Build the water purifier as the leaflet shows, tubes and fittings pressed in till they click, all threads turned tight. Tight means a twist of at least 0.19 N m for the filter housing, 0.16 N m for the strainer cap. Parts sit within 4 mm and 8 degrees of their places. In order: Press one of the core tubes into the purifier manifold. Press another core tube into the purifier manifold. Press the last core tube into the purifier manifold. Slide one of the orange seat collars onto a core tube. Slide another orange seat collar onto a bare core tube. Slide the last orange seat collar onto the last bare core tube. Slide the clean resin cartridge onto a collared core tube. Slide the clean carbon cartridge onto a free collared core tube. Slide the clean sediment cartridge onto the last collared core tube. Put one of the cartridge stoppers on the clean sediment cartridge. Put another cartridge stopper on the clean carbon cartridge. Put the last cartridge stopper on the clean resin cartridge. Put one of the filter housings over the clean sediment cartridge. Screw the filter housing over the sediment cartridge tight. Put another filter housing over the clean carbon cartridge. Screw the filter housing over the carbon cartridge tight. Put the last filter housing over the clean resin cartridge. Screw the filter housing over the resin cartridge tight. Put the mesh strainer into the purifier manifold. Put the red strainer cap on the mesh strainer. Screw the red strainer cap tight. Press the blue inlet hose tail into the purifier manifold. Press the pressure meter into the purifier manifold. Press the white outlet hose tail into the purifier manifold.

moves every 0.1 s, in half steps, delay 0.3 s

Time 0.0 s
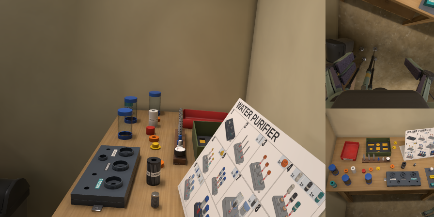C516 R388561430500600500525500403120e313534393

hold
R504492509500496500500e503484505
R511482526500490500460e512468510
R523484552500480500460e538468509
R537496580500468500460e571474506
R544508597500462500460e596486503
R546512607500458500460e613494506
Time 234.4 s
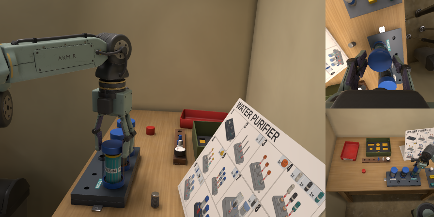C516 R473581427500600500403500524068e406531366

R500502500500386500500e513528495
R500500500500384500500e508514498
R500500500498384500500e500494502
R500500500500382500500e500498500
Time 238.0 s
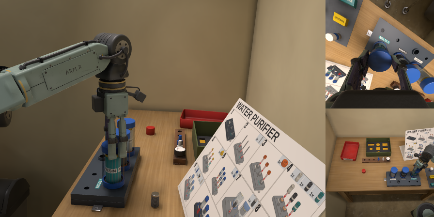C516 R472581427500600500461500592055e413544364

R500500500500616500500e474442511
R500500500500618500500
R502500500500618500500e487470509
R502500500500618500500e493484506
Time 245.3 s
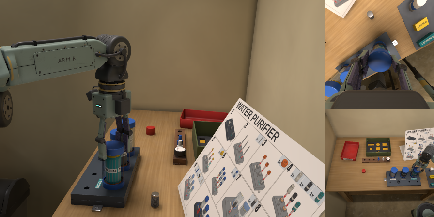C516 R472582427500600500431500428055e406531366

R502500500500544500500
hold
hold
hold
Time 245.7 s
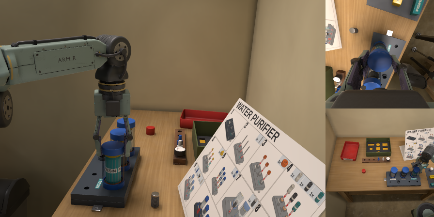C516 R472582427500600500401500490055e405529367

R502500500500506500516
hold
hold
hold
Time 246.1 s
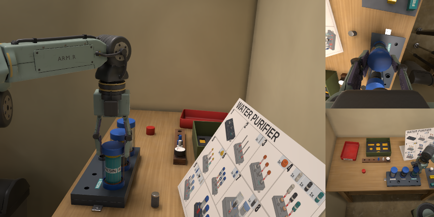C516 R472582427500600500400500493056e405529367

R500500500500500500500
hold
hold
hold
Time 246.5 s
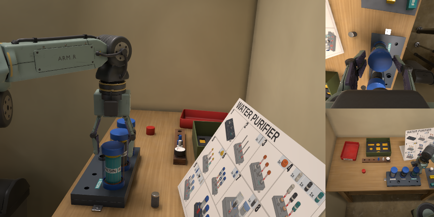C516 R473582427500600500400500494072e405528367

R500476500
R504452497500496500500e510506500
R518438490500486500500e528522498
R538440484500474500465
R553462479500464500500
R558490476500460500500
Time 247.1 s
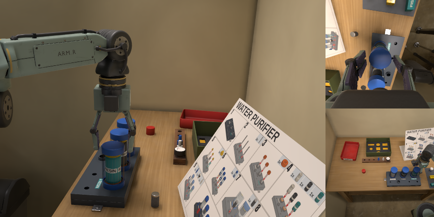C516 R473577427500600500400500493072e406528367

R560508474500460500500
R560516474498460500500
R560528475498458500500e535518509
R560542475500458500500e525502511
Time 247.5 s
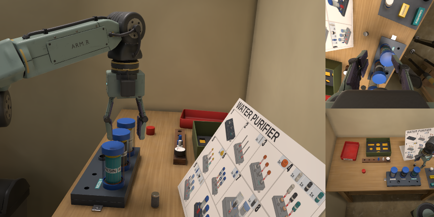C516 R482569423500600500404500471058e414533368

R552568477500464498500e517516503
R541588481500472498500e515538495
R523592491500484498500e510548490
R509580496e502540489
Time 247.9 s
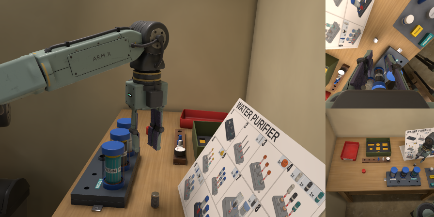C516 R496576417499600501419499442037e423537370

R502558500500498498500
R500538500
R500522500
R500512500
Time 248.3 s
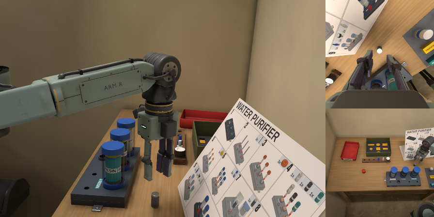C516 R500592415499600500425500434037e424544369

R500506500
hold
hold
hold
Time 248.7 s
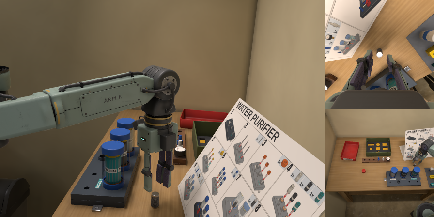C516 R501597415500600500425500434037e424547368

hold
R500518502
R498536502
R498540502
R500528502
R500514500
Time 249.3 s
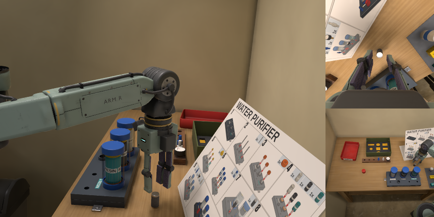C516 R501599415500600500425500434037e424548368

hold
R500500500
R500500500500500500475
hold
